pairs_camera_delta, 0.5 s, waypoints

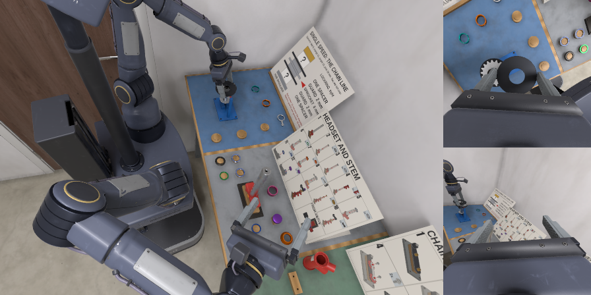R 123 143 556, 56 -63 54, 80 24 -55, 110. L 20 -250 1072, 20 57 80, -32 80 -50, 87. Base. Camera 995, 9 -50 -86

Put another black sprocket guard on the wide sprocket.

R: position x=+1 y=+0 z=+0 | L: position x=+10 y=-42 z=+57 rotation rx=+0.3 ry=-0.8 rz=-1.6 grip=-13 | base forward=+0 left=+0 turn_left=+0.0
